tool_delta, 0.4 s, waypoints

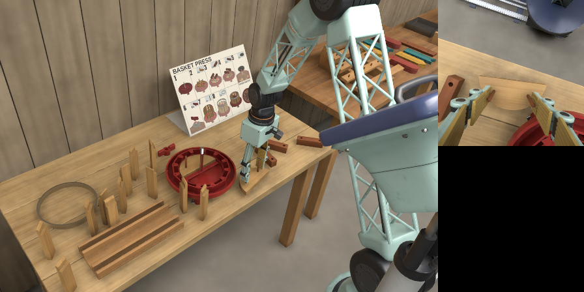R 190 1029 1091, 0 100 0, -62 0 -78, 87. Base. Camera 1096, 4 64 76, 100 -6 0

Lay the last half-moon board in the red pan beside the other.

R492511418500500474490
